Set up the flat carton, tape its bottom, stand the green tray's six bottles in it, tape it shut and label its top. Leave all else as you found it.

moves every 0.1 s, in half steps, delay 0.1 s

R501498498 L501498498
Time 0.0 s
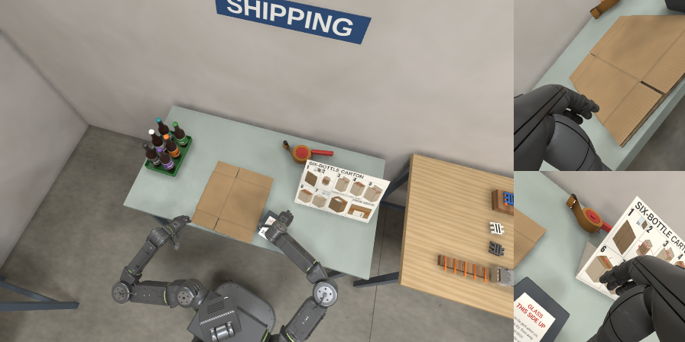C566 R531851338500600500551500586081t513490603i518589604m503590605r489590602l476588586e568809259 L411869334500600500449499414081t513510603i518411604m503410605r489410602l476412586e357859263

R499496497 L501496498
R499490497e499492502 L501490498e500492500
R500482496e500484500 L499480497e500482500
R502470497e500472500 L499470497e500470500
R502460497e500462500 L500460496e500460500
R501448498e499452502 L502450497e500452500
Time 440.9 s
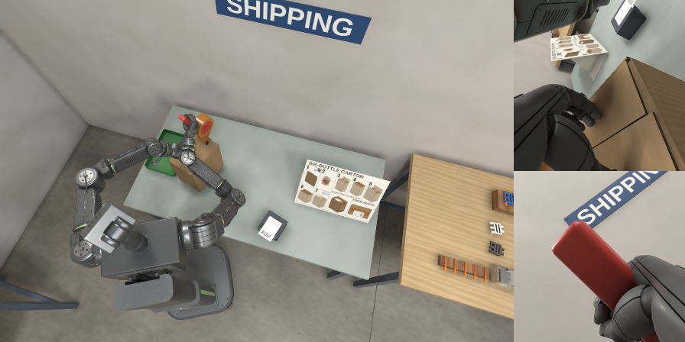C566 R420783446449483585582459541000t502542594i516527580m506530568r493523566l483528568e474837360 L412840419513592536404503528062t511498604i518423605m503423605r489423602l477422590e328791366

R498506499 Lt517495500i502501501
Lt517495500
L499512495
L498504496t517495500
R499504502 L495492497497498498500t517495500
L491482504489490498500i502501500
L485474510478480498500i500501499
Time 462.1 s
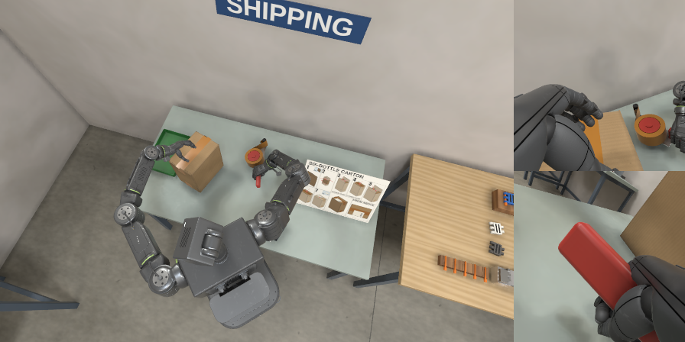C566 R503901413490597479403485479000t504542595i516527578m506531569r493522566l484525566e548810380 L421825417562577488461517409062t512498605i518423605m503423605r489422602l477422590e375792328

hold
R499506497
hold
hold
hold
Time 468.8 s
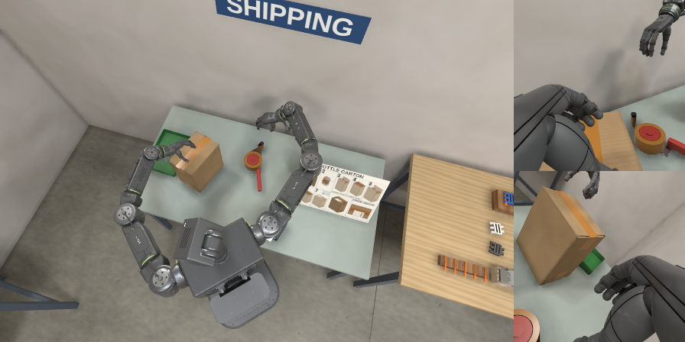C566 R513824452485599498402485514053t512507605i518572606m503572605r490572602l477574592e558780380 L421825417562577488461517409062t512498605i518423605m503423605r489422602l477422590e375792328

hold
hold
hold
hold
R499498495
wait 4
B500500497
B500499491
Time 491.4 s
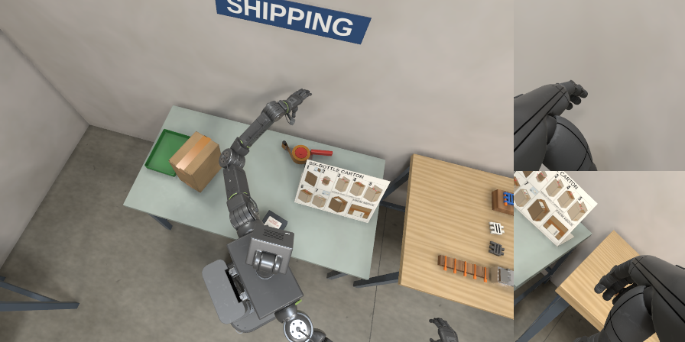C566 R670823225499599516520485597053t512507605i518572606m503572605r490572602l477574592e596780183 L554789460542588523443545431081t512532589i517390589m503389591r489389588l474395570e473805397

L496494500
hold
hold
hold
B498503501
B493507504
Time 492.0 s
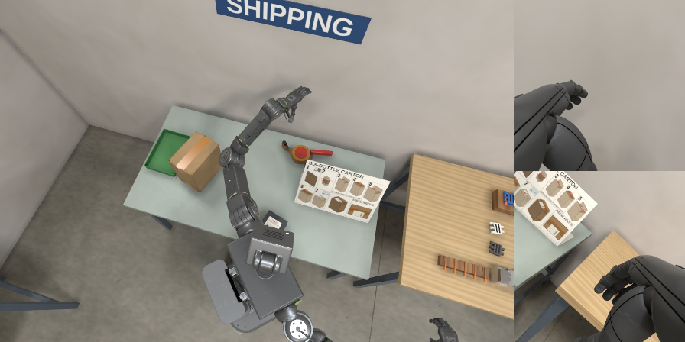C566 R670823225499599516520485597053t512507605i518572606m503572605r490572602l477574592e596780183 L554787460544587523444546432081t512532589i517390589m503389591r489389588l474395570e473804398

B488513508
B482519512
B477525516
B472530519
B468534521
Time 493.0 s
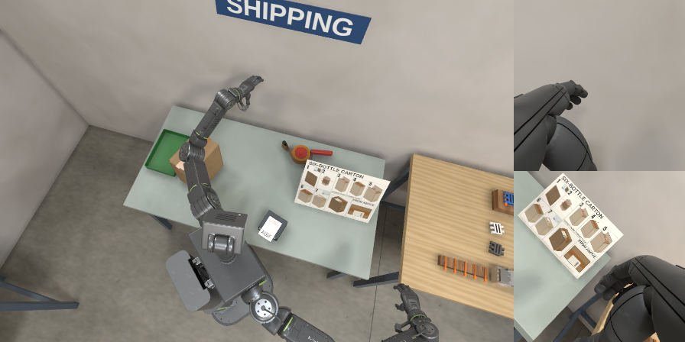C566 R639824258497599516508485599053t512507605i518572606m503572605r490572602l477574592e570780208 L495787478541587528452546425081t512532589i517390589m503389591r489389588l474395570e422804406

B449553534
B448554534
B447555535
B447555535
B447555535
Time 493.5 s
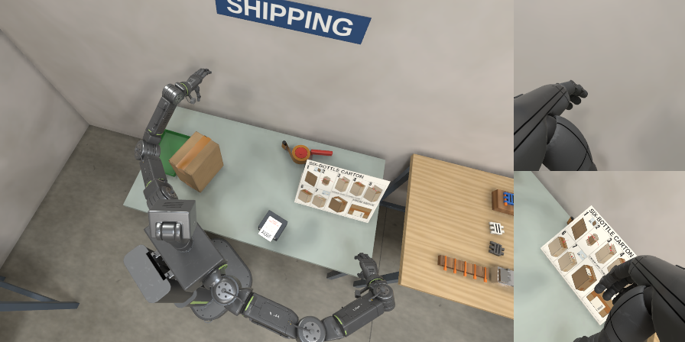C566 R603823287495599515496485599053t512507605i518572606m503572605r490572602l477574592e541780229 L434787488537587532462546420081t512532589i517390589m503389591r489389588l474395570e371804408

B449554534
B450552534
B452550532
B454548530
B457545528
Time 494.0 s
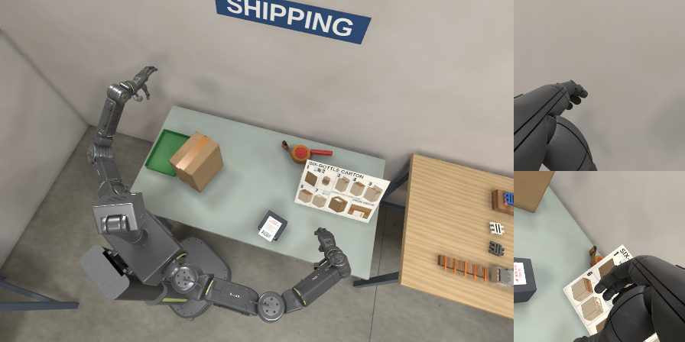C566 R564823312493599514484485598053t512507605i518572606m503572605r490572602l477574592e510780247 L372787491533587537472546416081t512532589i517390589m503389591r489389588l474395570e319804403

B461541527
B465537524
B470533521
B474528517
B479523514
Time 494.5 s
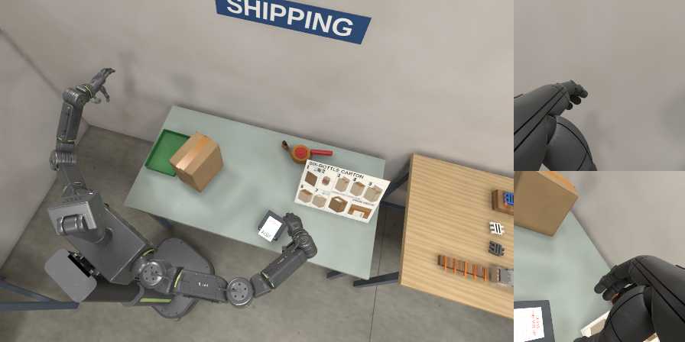C566 R533823327492599513475485596053t512507605i518572606m503572605r490572602l477574592e486780258 L325787488530587540480546414081t512532589i517390589m503389591r489389588l474395570e281804396

B483517511
B489512508
B494506504
hold
hold
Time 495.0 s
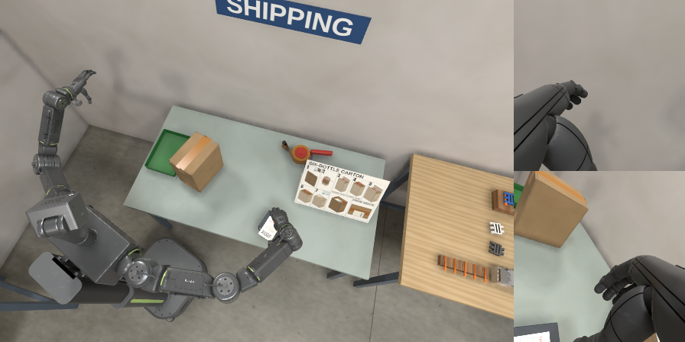C566 R521823332492599513472485595053t512507605i518572606m503572605r490572602l477574592e476780261 L307787485528587541483546413081t512532589i517390589m503389591r489389588l474395570e266804392

hold
hold
hold
hold
hold
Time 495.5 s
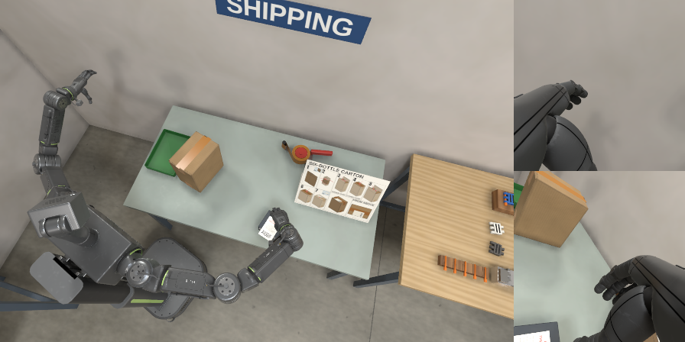C566 R522824332491599513472485595053t512507605i518572606m503572605r490572602l477574592e476780261 L308787485528587541483546413081t512532589i517390589m503389591r489389588l474395570e266804392

hold
hold
Rt500498500i500503500m500501500r500499500
Rt500492500i501509500m500506500r500486496l501492501
Rt500487499i502514499m501512500r501466479l504471495
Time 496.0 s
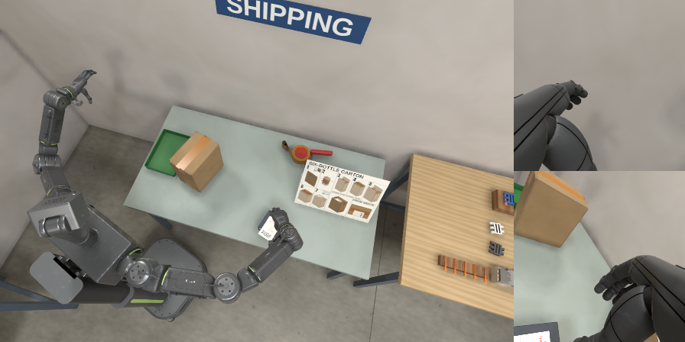C566 R522824332491599513472485595053t512507605i518572606m503572605r490572602l477574592e476780261 L308787485528587541483546413081t512532589i517390589m503389591r489389588l474395570e266804392

Rt500486499i502513499m502515500r502465463l506459476
Rt500490499m502512500r502478461l504469461
Ri501503499r501495475l501488466
Ri500501500r500500489l500501484
Rr500501497l500501496
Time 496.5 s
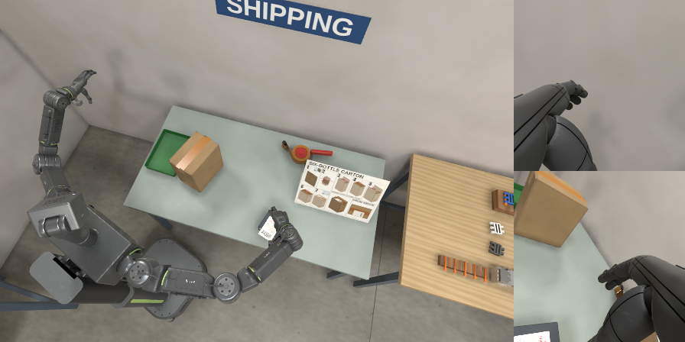C566 R522823332491599513472485595081t512490603i520588604m505589606r492533559l482531557e476780261 L308787485528587541483546413081t512532589i517390589m503389591r489389588l474395570e266804392

Rr500500499l501500498
hold
R499500502503502499500t500507501i500497501m500496500l500500498
R502510520510506499500t500513501i500491501m500491500
R505524545520512498500t500515501i500488501m500489500
R510544581534520495500t500512500i500488500m500489500
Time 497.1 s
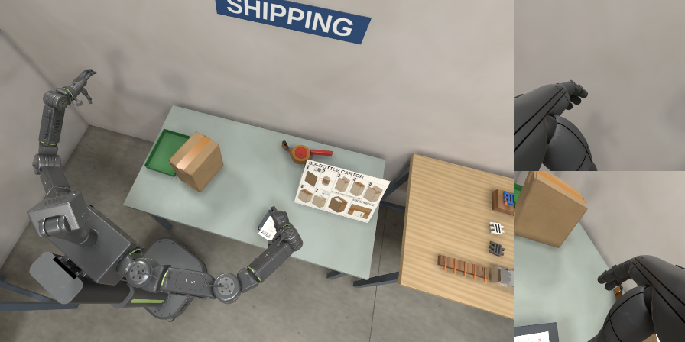C566 R522824333492599515472484595077t513496604i520585605m506586606r492534556l482532551e476780261 L308787485528587541483546413081t512532589i517390589m503389591r489389588l474395570e266804392

R515560607543530491500t500512500i500490500m500489500
R515576623548538487500t500514500i500489500m500488500
R508590622547542484500t500508500i500489500m500488500
R486606604540542480500t500505500i500489500m500488500
R459618576531536479500t500503500i500495500m500494500
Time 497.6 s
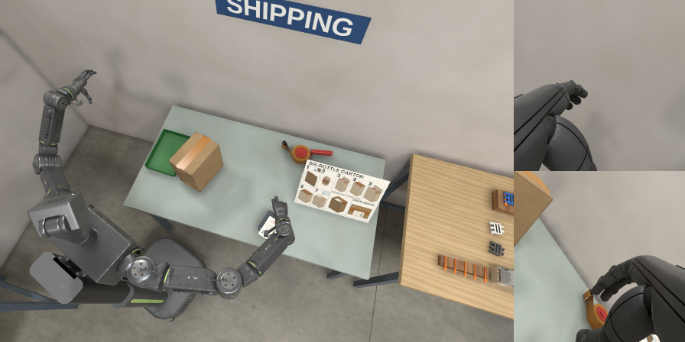C566 R524835353501592539487461591038t512516605i520566606m506567606r492534556l482532550e476788266 L308787485528587541483546413081t512532589i517390589m503389591r489389588l474395570e266804392

R427620533521522480500t500503500i500496500m500495500
R401612494515508483500t501504499i500496499m500497499r500500499
R393594464516500489500t501514496i499490498m499491497r500500498l501501498
R402576446518496494500t500501500i500499500m500499500r500500499l500501500
R418562434522496499500t500497501m500502501r500500501
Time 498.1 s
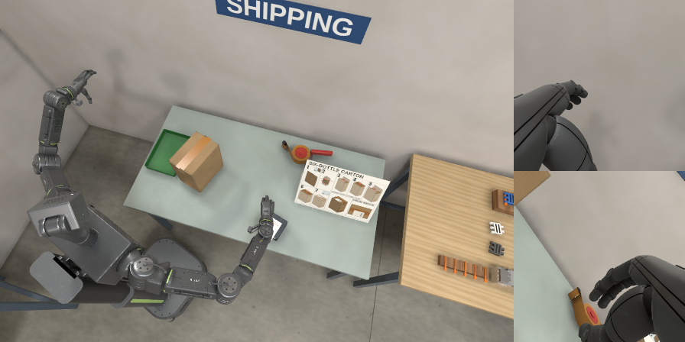C566 R512856361518584552494448585021t513523604i519556605m505557605r492534555l482533550e473802260 L308787485528587541482546413081t512532589i517390589m503389591r489389588l474395570e266804392

R435554426525500501500i501505501r500500501l500500501
R451554415530506504500
R465558402535514507500t500499500i500501500
R484568383541522509500
R503578364543532510500
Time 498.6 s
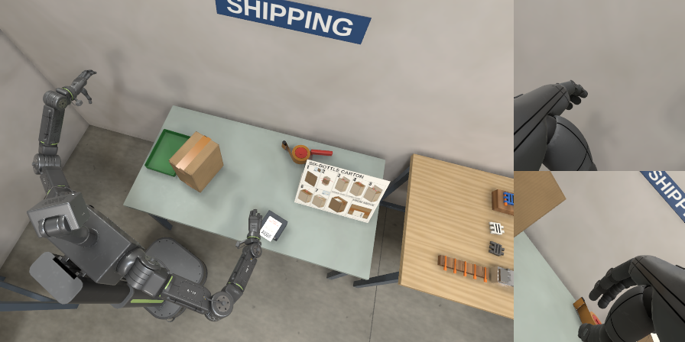C566 R499867348517574565495435576026t513520604i520559605m505559605r492534556l482533550e463814245 L308787485528587541482546413081t512532589i517390589m503389591r489389588l474395570e266804392

R520586354543540510500
R532588354539542509500
R533578375532538510500
R527564402524530507500
R517542438516520505500
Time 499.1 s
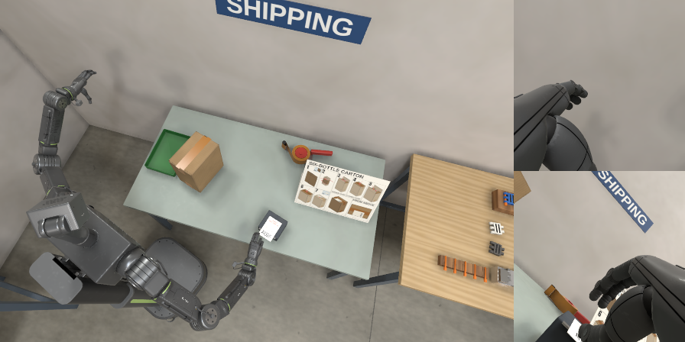C566 R503881323529557577515418555026t513520604i520559605m505559605r492534556l482533550e449828236 L308787485528587541483546413081t512532589i517390589m503389591r489389588l474395570e266804392

hold
hold
hold
hold
hold
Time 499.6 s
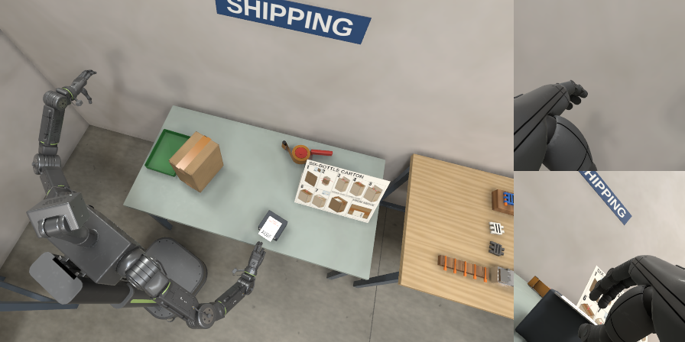C566 R505886316534553578521415548026t513520604i520559605m505559605r492534556l482533550e445832237 L308787485528587541483546413081t512532589i517390589m503389591r489389588l474395570e266804392

hold
hold
R503500499
hold
R503500499
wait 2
R504500498500494500500
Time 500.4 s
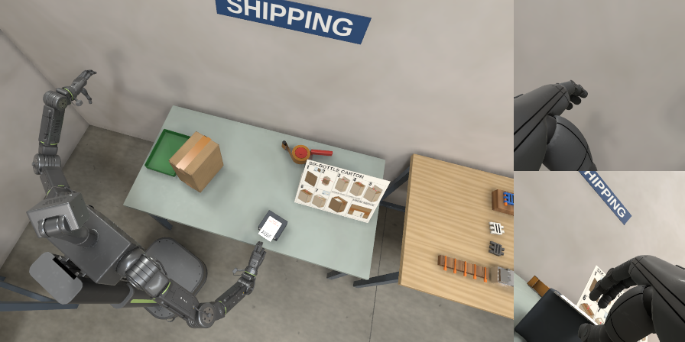C566 R505887316534553578521415548026t513520604i520559605m505559605r492534556l482533550e446833238 L308787485528587541483546413081t512532589i517390589m503389591r489389588l474395570e266804392

R507500500500490500500
R514500511500488500500
R520502521500490500500
R524504533
R526506542
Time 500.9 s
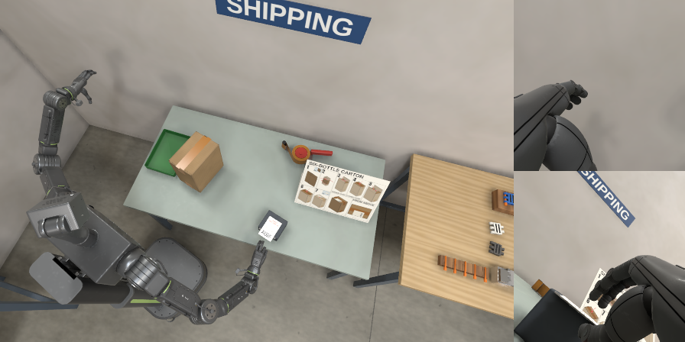C566 R507887317530553580519415549026t513520604i520559605m505559605r492534556l482533550e448833241 L308787485528587541483546413081t512532589i517390589m503389591r489389588l474395570e266804392

R528504547
R526504546
R523504539
R519504530
R512502519
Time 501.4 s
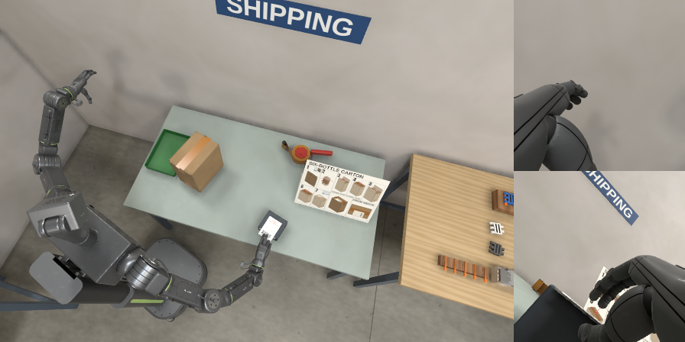C566 R512888326529553580518415549026t513520604i520559605m505559605r492534556l482533550e451836251 L308787485528587541483546413081t512532589i517390589m503389591r489389588l474395570e266804392

hold
hold
hold
hold
Rt500505500i500495500m500494500
hold
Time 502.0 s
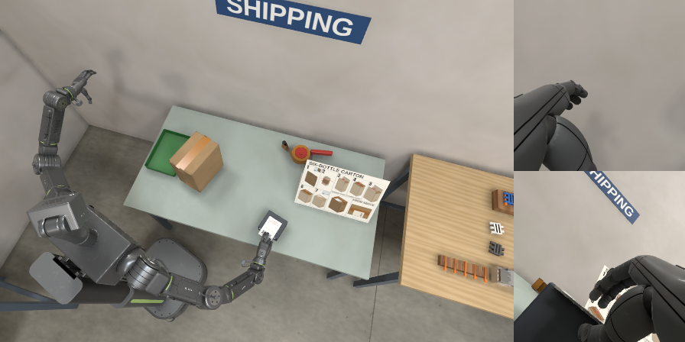C566 R514888328529553580518415550026t513520604i520559605m505559606r492534556l482533550e451836254 L308787485528587541483546413081t512532589i517390589m503389591r489389588l474395570e266804392

Ri500495500m500494500
Rt500504500i500495500m500494500
Ri500495500m500494500
Rt500504500i500495500m500494500
Rt500504500i500494500m500494500
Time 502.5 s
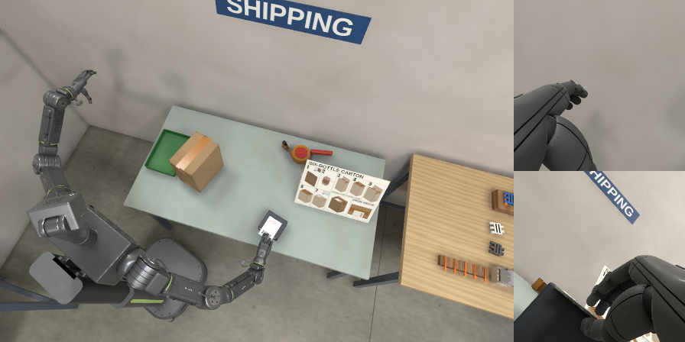C566 R514888328529553580518415550010t513527604i520550606m505548606r492534556l482533550e451836254 L308787485528587541483546413081t512532589i517390589m503389591r489389588l474395570e266804392

Rt499504500i500494500m500494500
Rt499504500i500494499
Rt500501500i500497500m500498499
R500500500t501509497i499496498m499494496r500500499l500500499
Rt502517493i498493497m499490494r500500497l500500498
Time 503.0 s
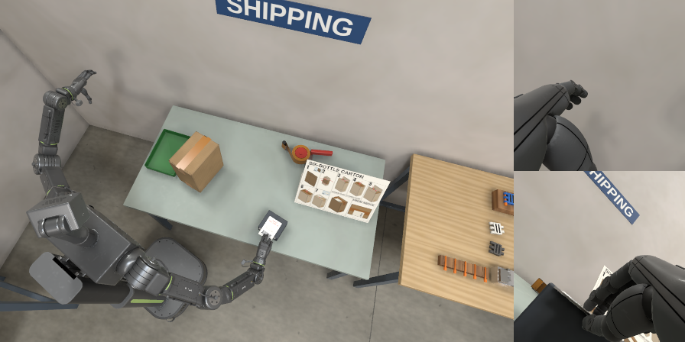C566 R514888328529553580518415549003t513529605i520544606m506545607r492534556l482533550e451836254 L308787485528587541483546413081t512532589i517390589m503389591r489389588l474395570e266804392

Rt503522490i497491495m499488493l501500498
Rt502519492m499487493l501500498
Ri498490495r500500498l501500498
Rt502517493r500500498
R501504498r500500498l500500498
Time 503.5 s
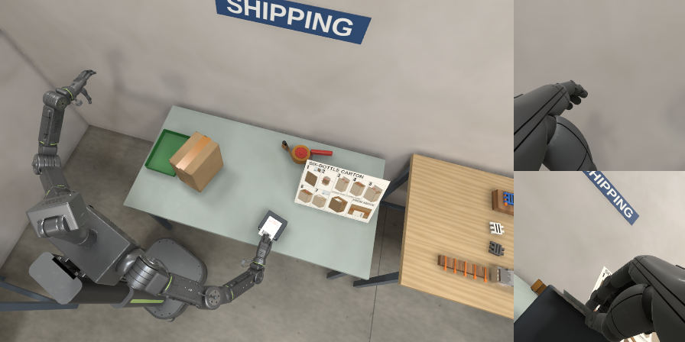C566 R513888328529552580518415549000t512534603i519543605m503544606r492534552l483533547e451836255 L307787485528587541483546413081t512532589i517390589m503389591r489389588l474395570e266804392

Rr500500498l500500498
hold
Ri497491496r500500498l500500498
hold
R501502498
R501496498r500501499l500501499
R501484498
R502470501
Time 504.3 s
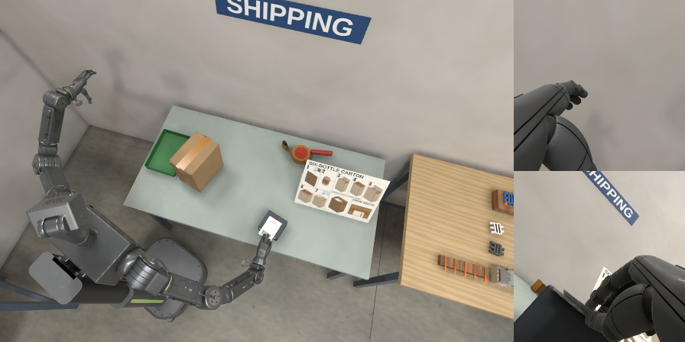C566 R513887328529552580518415549000t512534603i519544605m503544606r492534548l482533544e451836254 L307787485528587541483546413081t512532589i517390589m503389591r489389588l474395570e266804392

R503456502
R503442502t502516493i498490496r499501499l500501499
R502430501
R500420500e516450447
R497406493e516438439
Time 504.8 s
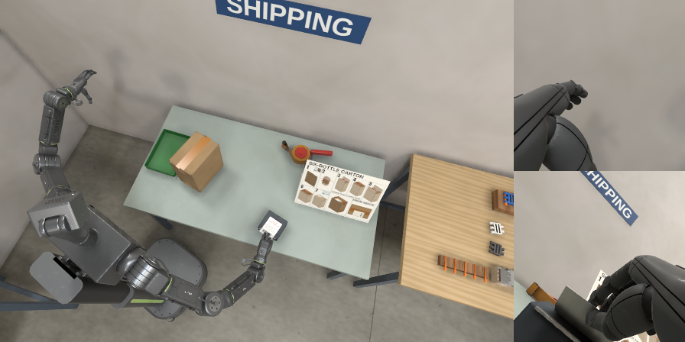C566 R514880329529553580518415550000t513534603i519543605m503541605r491535547l482535543e453832247 L308787485528587541483546413081t512532589i517390589m503389591r489389588l474395570e266804392

R492390486
R488386481
R486396480
R488422486
R491452492
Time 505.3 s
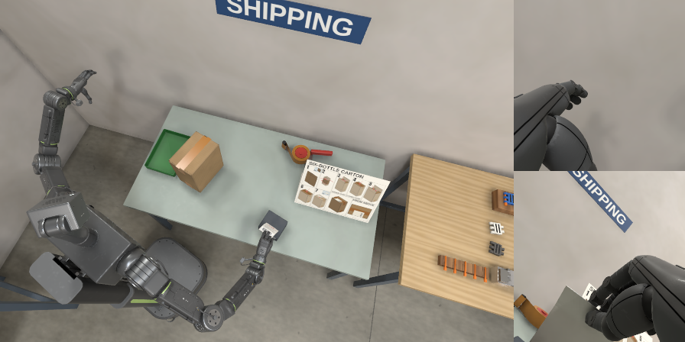C566 R513861327530553579519415550000t513534603i519543605m503541605r491535547l482535543e455818234 L308787485528587541483546413081t512532589i517390589m503389591r489389588l474395570e266804392

Rt501516493i498489495m501491495r500501500
hold
hold
hold
hold
